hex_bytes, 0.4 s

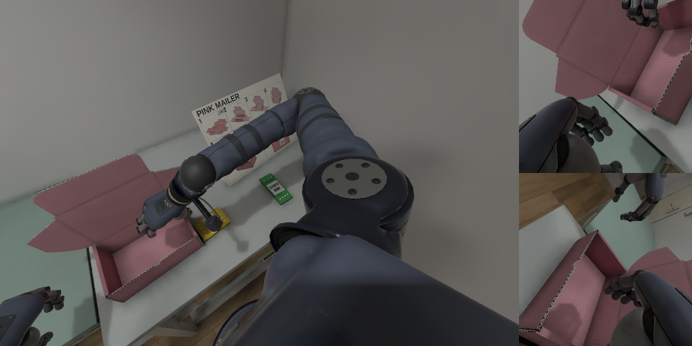R -239 490 241, -20 94 29, -82 0 -57, 88, tips 15 -4 124, 21 98 125, 4 98 126, -12 98 121, -28 98 106. L -411 481 27, -27 96 1, 27 9 -96, 34, tips 15 -22 124, 21 -71 125, 4 -71 126, -12 -71 121, -27 -74 109. Base. Head -55 50. Camera 1419, 0 76 65, 100 0 0

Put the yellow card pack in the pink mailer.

8106FE7B797E8EDAFF0058007DA80080182A80180081A80080082680080081A7F3800800800800800800A6B800800800800800800800800800800800800800800800800800800800800
